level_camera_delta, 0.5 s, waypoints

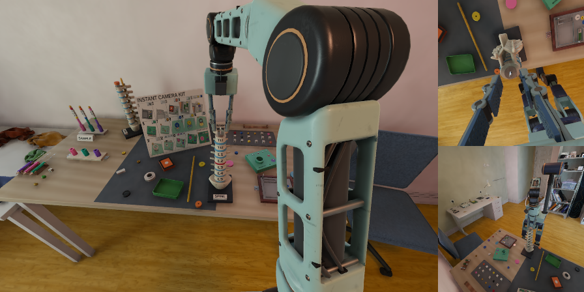R 6 324 516, 0 100 0, 100 0 -3, 34. Base. Camera 703, 0 63 77, 100 0 0

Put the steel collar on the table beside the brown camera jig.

R500528502500500499500
